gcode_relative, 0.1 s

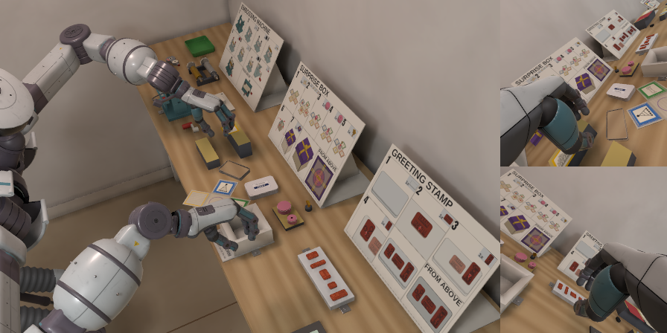R 646 -500 1045, 41 -10 -91, 91 2 41, 29, tips 20 28 153, 34 76 155, 9 77 156. L 763 38 980, 17 -15 -97, -79 57 -23, 37, tips 22 -30 153, 34 -87 155, 9 -86 154. Camera 441 -1375 2011, 21 74 -64, 92 -37 -12

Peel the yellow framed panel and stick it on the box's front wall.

T1 G91 G1 X0.1 Y0.1 Z0.0 A0.0 B0.0 C0.0 S28.4
T2 G91 G1 X9.9 Y16.9 Z-1.4 A-0.2 B-1.3 C7.5 S37.1
